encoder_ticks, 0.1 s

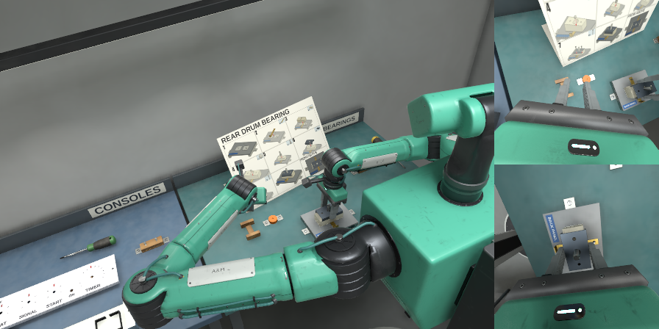R joints 62 16 -79 109 -114 94 -2, 451 49 66, 0 12 -99, 100 0 0, 47. L joints 78 75 -87 130 -116 53 34, 529 286 164, 51 -29 -81, -46 -89 2, 27. Torso joints 681. Base. Camera -304 523 1074, 73 -21 -66, -37 -92 -12
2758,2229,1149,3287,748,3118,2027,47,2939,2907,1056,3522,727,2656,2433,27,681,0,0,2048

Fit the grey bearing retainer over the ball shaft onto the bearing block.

2753,2230,1144,3284,741,3112,2024,37,2939,2907,1056,3522,727,2656,2433,27,681,0,0,2048
